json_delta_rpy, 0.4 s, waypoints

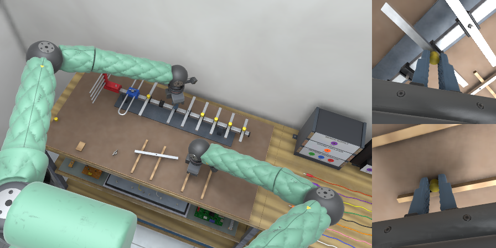R 642 -13 28, 0 1 -100, -98 -18 0, 15. L 835 208 133, 0 0 -100, -71 -71 0, 15. Camera 48 -202 1455, 47 20 -86, 50 -86 7

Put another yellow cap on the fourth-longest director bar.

{"right": {"position": {"x": 0.7, "y": -0.2, "z": -0.6}, "rotation": {"roll": -0.3, "pitch": -0.3, "yaw": -0.7}, "grip": 0.00}, "left": {"position": {"x": 0.0, "y": -0.1, "z": -4.0}, "rotation": {"roll": 0.1, "pitch": 0.0, "yaw": 0.0}, "grip": 0.24}}
